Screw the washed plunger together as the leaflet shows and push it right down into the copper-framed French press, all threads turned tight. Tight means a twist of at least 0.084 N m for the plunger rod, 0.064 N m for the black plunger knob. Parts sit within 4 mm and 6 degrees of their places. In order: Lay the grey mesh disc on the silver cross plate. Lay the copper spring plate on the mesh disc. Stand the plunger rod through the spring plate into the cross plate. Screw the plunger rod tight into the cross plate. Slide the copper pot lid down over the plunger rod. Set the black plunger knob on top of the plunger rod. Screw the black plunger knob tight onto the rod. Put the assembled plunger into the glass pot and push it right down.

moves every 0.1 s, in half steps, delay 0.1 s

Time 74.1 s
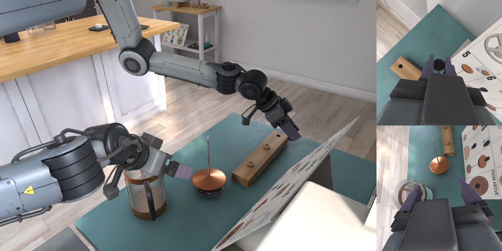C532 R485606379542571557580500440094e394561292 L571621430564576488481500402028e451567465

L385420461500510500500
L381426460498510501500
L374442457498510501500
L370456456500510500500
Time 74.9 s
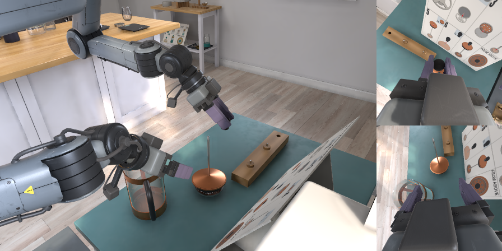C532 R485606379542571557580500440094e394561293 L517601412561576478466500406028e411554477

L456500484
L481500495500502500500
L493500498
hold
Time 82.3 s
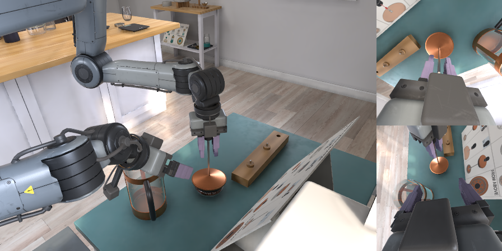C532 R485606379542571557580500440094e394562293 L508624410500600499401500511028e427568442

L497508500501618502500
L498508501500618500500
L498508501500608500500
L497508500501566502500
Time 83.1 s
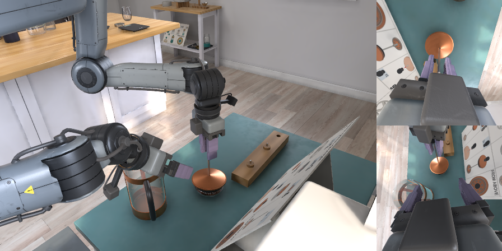C532 R485606379542571557580500440094e394562293 L508624410500600500454500589028e430568435

L498500501500498500510
hold
hold
hold
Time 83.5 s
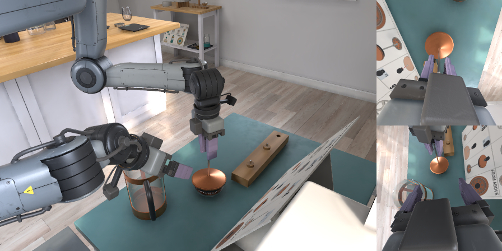C532 R485606379542571557580500440094e394562293 L508624410501600500454500589028e430568435

hold
hold
L500500500500492500500
L500498500500450500500
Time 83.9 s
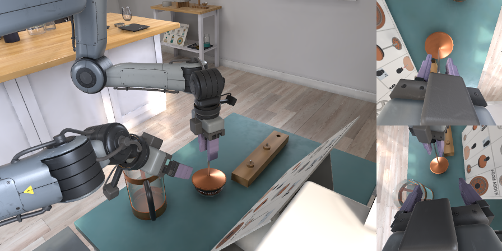C532 R485606379542571557580500440094e394562293 L508624410500600500451500587038e430568435

L500498500500406500500
L498498501500388500500
L500500500500386500500
L500500500500384500500
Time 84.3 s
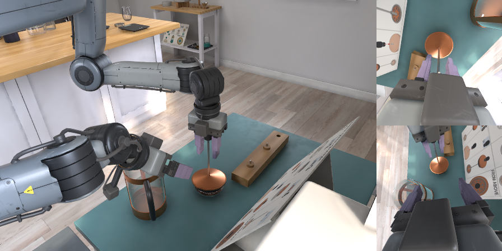C532 R485606379542571557580500440094e394561293 L508624410500600500404500526038e428568441

L500500500500384500500
L500500500500384500500
L500500500500386500500
L500500500500386500500
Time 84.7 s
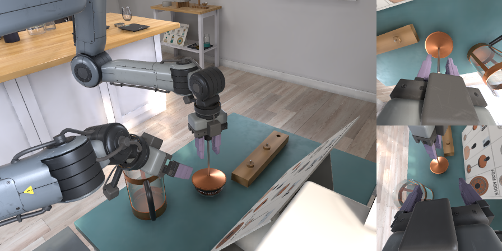C532 R485606379542571557580500440094e394562293 L508624410499600500419500441038e427568447

L500500500500384500500
L500500500502384499500
L500500500502384499500
L500500500500384500500
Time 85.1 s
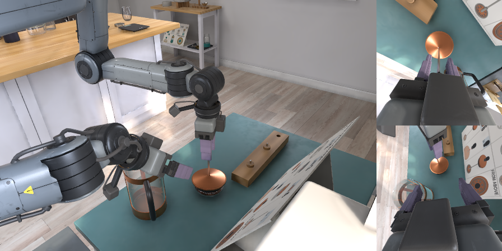C532 R485606379542571557580500440094e394562293 L508624410500600500496500400038e428567453

L500500500500386500500
L500502500500386500500
L500500500500384500500
L500500500500384500500
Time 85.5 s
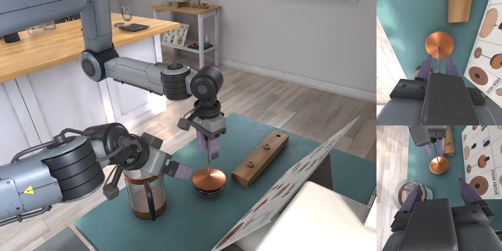C532 R485606379542571557580500440094e394562293 L508624410500600500575500434038e431567456

L500500500502384499500
L500500500502384499500
L501500502500384500500e517500509
L500500500500384500500
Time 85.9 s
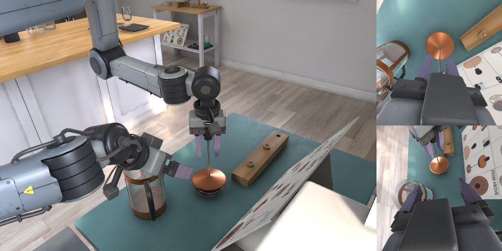C532 R485606379542571557580500440094e394561293 L508624410500600500596500529038e436568459

L499500498500386500500
L501500502500386500500
L501500502500384500500
L500502500500384500500
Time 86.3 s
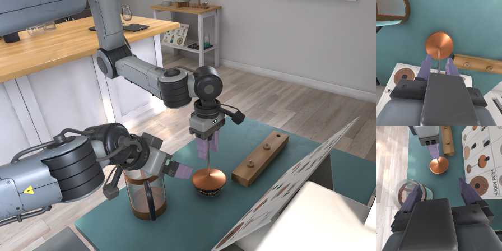C532 R485606379542571557580500440094e394561293 L508624410500600500547500588038e442568461

L500502500502392499478
L500502500501434502500
hold
L499500498500498500500
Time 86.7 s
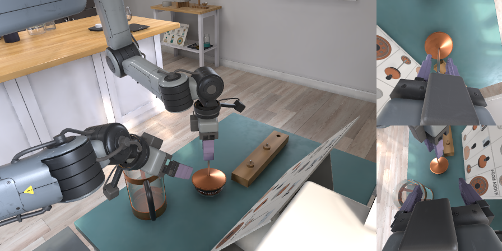C532 R485606379542571557580500440094e394561293 L508624410499600500497500600029e446568462

hold
hold
L502500499500508500500
L500502500500550500500
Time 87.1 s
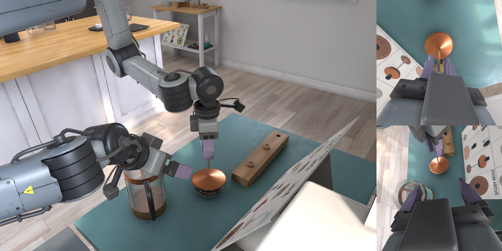C532 R485606379542571557580500440094e394561293 L508624410500600500500500600028e447568462

L500504500500594500500
L499506498500614500500
L500508500498618501500
L498508501498616501500
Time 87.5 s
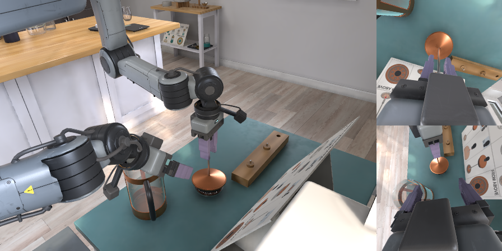C532 R485606379542571557580500440094e394561293 L508624410500600500571500570028e440568460

L496508501500616500500
L496508501500618500500
L497508500498618501500
L497508500500616500500
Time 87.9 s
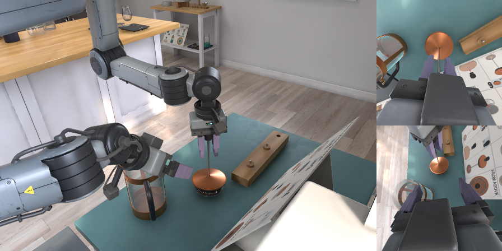C532 R485606379542571557580500440094e394561293 L508624410500600500599500488028e434568458

L496508501500618500500
L496508501501618502500
L497508500501616502500
L498508501501616502500
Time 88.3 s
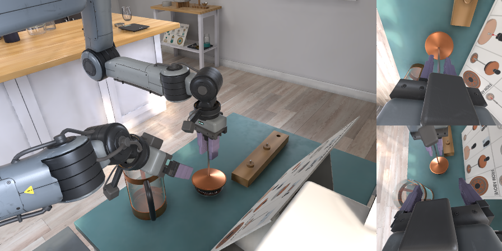C532 R485606379542571557580500440094e394561293 L508624410500600500553500415028e429567455

L496508501500618500500
L496508501500618500500
L497508502501616502500
L498508501501616502500
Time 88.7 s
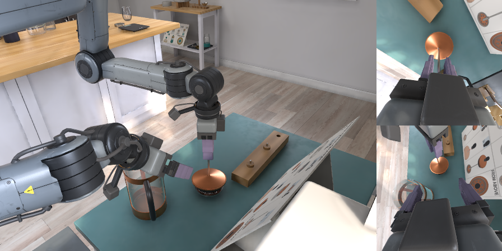C532 R485606379542571557580500440094e394561293 L508624410500600499456499410028e427567450

L498508501501618502500
L497508502500618500500e503502475
L497508502500616500500e506502475
L498508501500618500500e509502480
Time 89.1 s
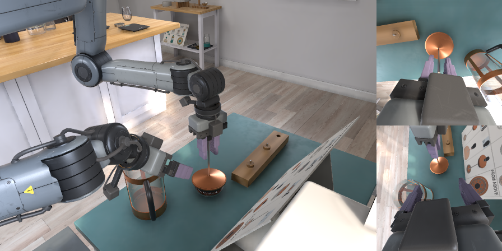C532 R485606379542571557580500440094e394561293 L508624410500600499406500467028e427568444

L498508501500618500500e512504480
L498508501502616499500e513504482
L498508501500616500500e515504480
L498508501500618500500e514502479
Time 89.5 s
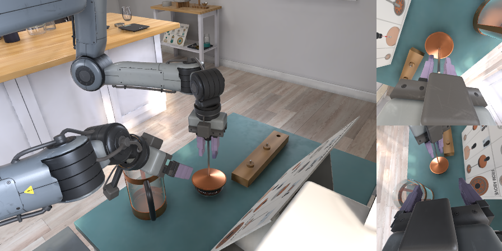C532 R485606379542571557580500440094e394561293 L508624410500600500415500553028e429568438

L498508501500610500500
L497508500500568500500
hold
hold
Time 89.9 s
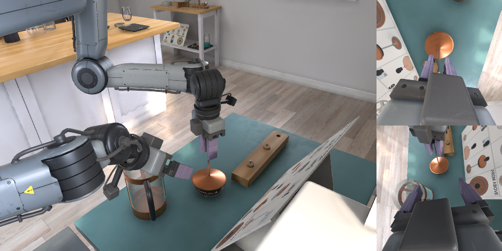C532 R485606379542571557580500440094e394562293 L508624410500600501454500589028e431568434

L498504501
L498500501498500501510
hold
L500500500500500500500e499500508
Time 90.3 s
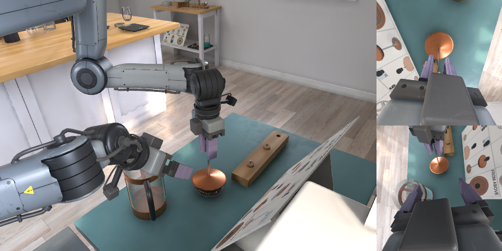C532 R485606379542571557580500440094e394562293 L508624410500600500454500589029e431568433

hold
L500500500500492500500
L499498498500450500500
L499496498500406500500
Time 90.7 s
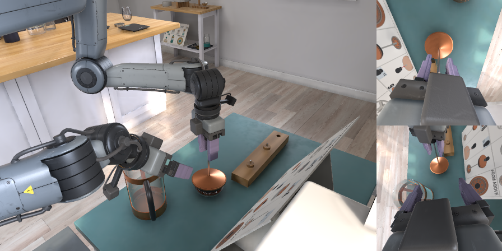C532 R485606379542571557580500440094e394561293 L508624410500600500440500580038e430568435

L500498500500388500500
L500500500500384500500
L500500500500384500500
L498502501500384500500
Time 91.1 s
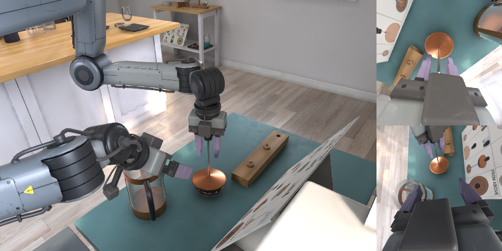C532 R485606379542571557580500440094e394561293 L508624410500600500400500504038e427568441

L500502500500384500500
L500500500500384500500
L500500500502386499500
L500500500502386499500
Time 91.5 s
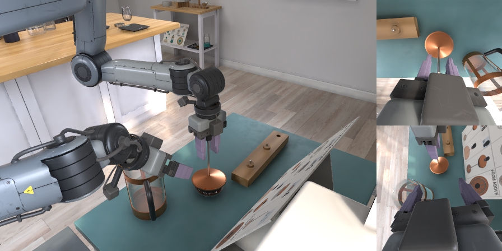C532 R485606379542571557580500440094e394561293 L508624410500600500434500425038e427567448

L501500502500384500500
L500500500500384500500
L499500498500384500500
L500500500500384500500
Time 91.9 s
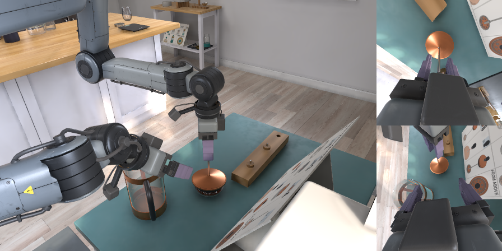C532 R485606379542571557580500440094e394561293 L508624410500600500518500402038e428567453

L500500500500384500500
L500500500502386499500
L500500500502386499500
L501500502500384500500
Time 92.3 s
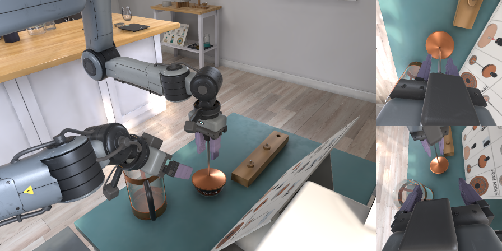C532 R485606379542571557580500440094e394561293 L508624410500600500588500452038e432567457

L500500500499384498500
L500500500500384500500
L500500500500384500500e522502508
L502500499500386500500
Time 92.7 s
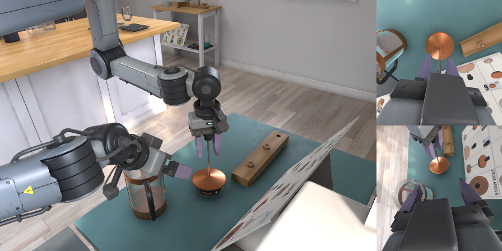C532 R485606379542571557580500440094e394561293 L508624410500600500592500540038e436568459

L500500500500386500500
L501500502502384499500
L500502500501384502500
L500502500500394500478
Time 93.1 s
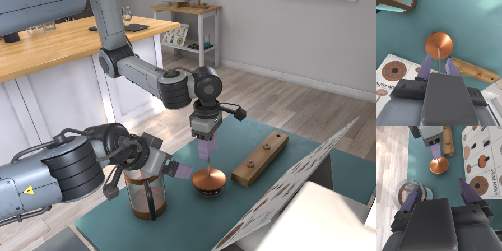C532 R485606379542571557580500440094e394562293 L508624410500600500517500599038e443568461

L500502500500434500500
hold
L500500500500498500500
hold
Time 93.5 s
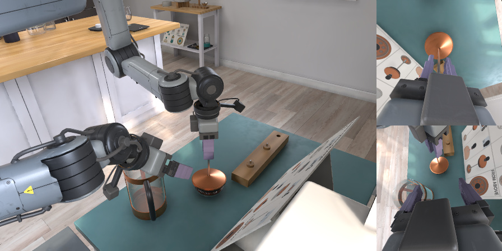C532 R485606379542571557580500440094e394562293 L508624410500600500497500600028e446568462

hold
L500500500500508500500
L500502500500550500500
L500504500500594500500
L500506500500612500500
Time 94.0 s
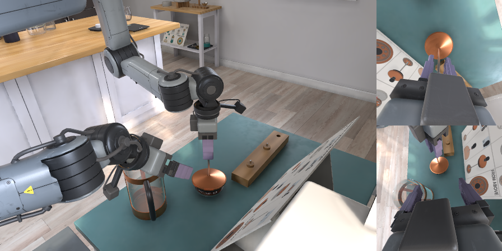C532 R485606379542571557580500440094e394561293 L508624410500600500524500597028e443568461

L499508498500616500500
L497508500500618500500
L497508500500618500500
L497508500500616500500
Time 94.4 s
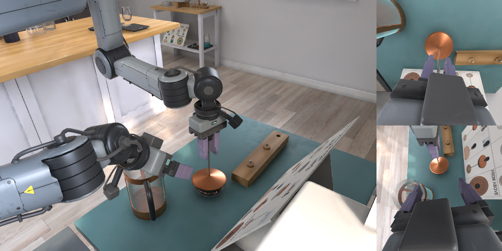C532 R485606379542571557580500440094e394561293 L508624410501600500591500542028e436568459

L497508500501616502500
L497508500501618502500
L497508502498618501500
L496508501498618501500
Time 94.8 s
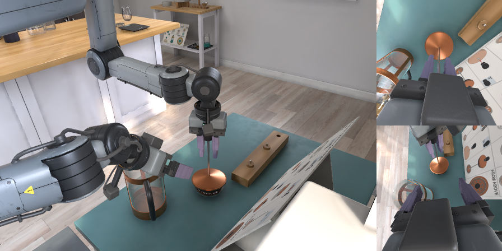C532 R485606379542571557580500440094e394562293 L508624410500600500590500456028e431567456

L497508500500618500500
L498508501501616502500
L496508501501616502500
L496508501500618500500
